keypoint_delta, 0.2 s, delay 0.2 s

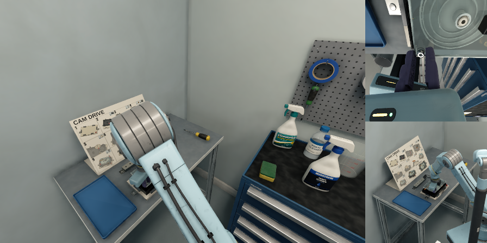R -155 610 479, 0 100 0, 45 0 90, 17. Base. Camera 682, 0 53 85, 100 0 0

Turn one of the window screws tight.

R493500500532500499468500500 B500500500
